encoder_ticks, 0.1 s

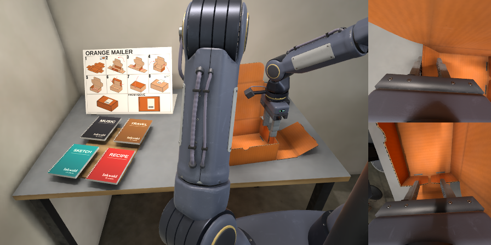R joints -18 32 -1 99 -22 56 -59, 457 -110 84, 1 0 -100, 100 0 1, 54. L joints -49 38 -36 117 -38 11 55, 494 96 55, 51 0 -86, 0 -100 0, 37. Torso joints 440. Base. Camera -176 226 596, 82 -5 -58, -10 -99 -6
1840,2417,2037,3177,1792,2687,1378,54,1488,2482,1634,3374,1614,2171,2669,37,440,0,0,2048

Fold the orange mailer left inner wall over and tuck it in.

1845,2425,2036,3182,1792,2677,1377,56,1491,2483,1636,3372,1615,2173,2668,36,439,0,0,2048
